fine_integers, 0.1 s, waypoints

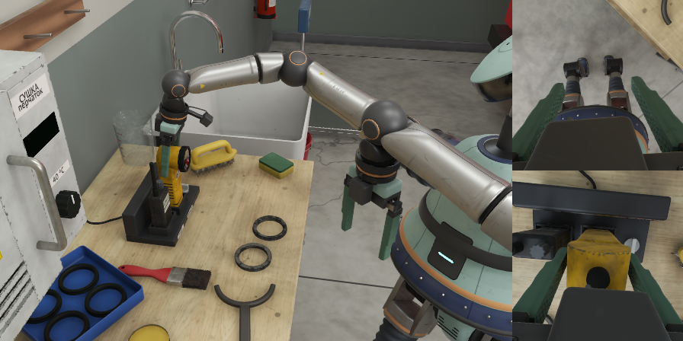R 446 -622 162, 13 -12 -98, -71 -71 -1, 68. L 344 -47 282, 0 0 -100, 0 -100 0, 80. Camera 868 371 868, -47 -67 -57, -82 57 0
44566,-62209,16205,28361,-11797,2571,6750,34418,-4651,28242,31410,24,-6,8000

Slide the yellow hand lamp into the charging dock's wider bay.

44148,-61932,19247,28229,-11746,2623,6750,34454,-4686,28209,31414,23,-8,8000
